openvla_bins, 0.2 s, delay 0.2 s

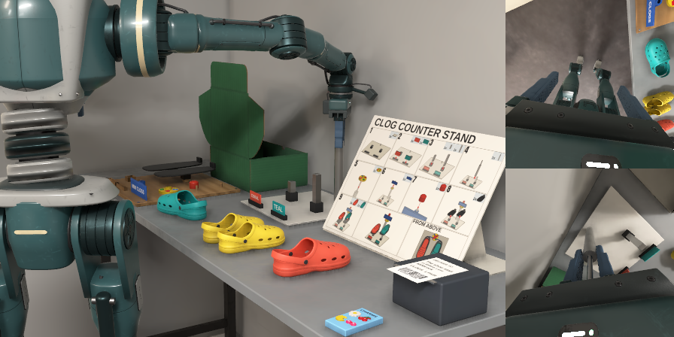R 233 -70 1883, 1 98 21, -24 20 -95, 24. L -482 -139 1718, 1 98 21, 100 -1 -1, 110. Base. Camera 1294, -1 -98 -21

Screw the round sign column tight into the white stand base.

128 128 128 128 156 134 47 128 128 128 128 128 128 255 128 128 128
